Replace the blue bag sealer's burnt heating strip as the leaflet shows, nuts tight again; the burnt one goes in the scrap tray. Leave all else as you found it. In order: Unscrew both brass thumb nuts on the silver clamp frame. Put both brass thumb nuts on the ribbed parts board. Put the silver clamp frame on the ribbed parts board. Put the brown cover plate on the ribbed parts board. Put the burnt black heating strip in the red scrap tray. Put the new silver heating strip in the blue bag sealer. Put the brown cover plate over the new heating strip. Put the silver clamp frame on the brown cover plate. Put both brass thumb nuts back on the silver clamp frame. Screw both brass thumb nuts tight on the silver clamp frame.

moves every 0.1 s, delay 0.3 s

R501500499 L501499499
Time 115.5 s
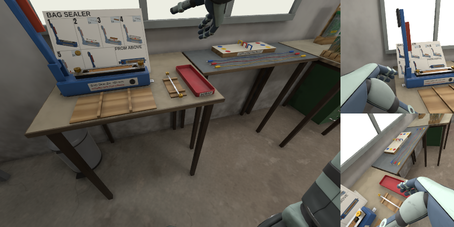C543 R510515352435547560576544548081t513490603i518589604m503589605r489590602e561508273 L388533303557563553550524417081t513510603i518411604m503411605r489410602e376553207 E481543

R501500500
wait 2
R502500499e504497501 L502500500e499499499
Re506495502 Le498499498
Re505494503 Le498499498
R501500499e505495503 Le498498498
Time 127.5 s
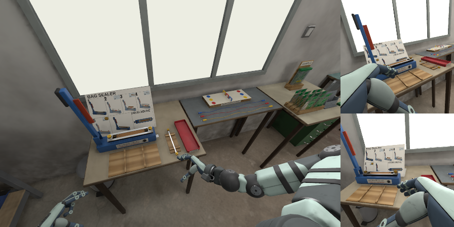C543 R510646320419559495492497600081t513490603i518589604m504590605r489579603e607582292 L419646283565569531517526405081t513511603i520411604m505411605r492466555e383594180 E481543

Rr501495479
hold
Rr500500495
B503501498
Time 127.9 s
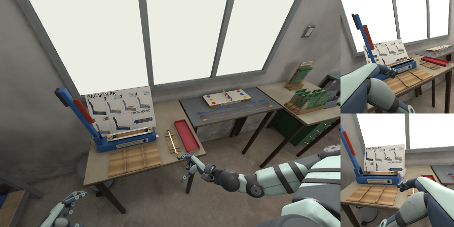C543 R510646320419559495492497600081t513489603i520589604m505590605r492534561e607582292 L419646283565569531517526405081t513511603i520411604m505411605r491466556e383594180 E481543

B510505492
B521511483
L498501502499501500500 B533516474
B542519467
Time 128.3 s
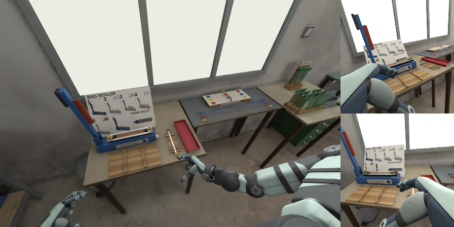C542 R509646321419558495492497600081t513489603i520589604m505590605r492534556e606583293 L418646283565569531517526405081t513511603i520411604m505411605r491466556e382594181 E481543

B549522462
B553524459
B555525457
B555525457
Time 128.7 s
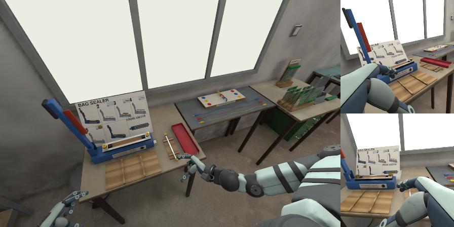C543 R510646321419559495492497600081t513489603i520589604m505590605r492533556e607582293 L418646283565570530517525405081t513511603i520411604m505411605r491466556e383594181 E481543

B552524459
B548521463
B540518469
B530514476
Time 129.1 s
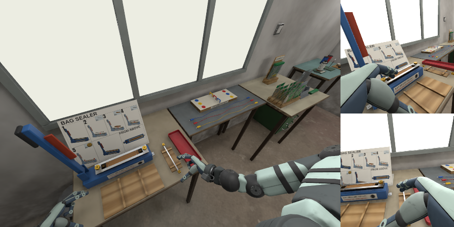C543 R510646320419559495492497600081t513489603i520589604m505590605r492533556e608582292 L419646283565570530517525405081t513511603i520411604m505411605r491466556e383594180 E481543

B519509484
B508504493
hold
hold
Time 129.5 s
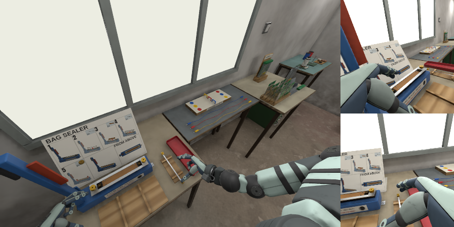C543 R511646319419559495492497600081t513489603i520589604m505590605r492533556e609582289 L419646282566570529516525405081t513511603i520411604m505411605r491466556e385594178 E481543

hold
hold
hold
hold
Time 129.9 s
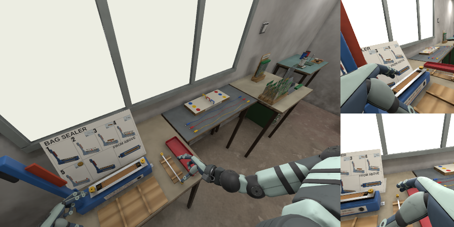C543 R510646320419558495492497600081t513489603i520589604m505590605r492533556e607583292 L418646283565570530517525405081t513511603i520411604m505411605r491466556e382594181 E481543

hold
hold
hold
E501501
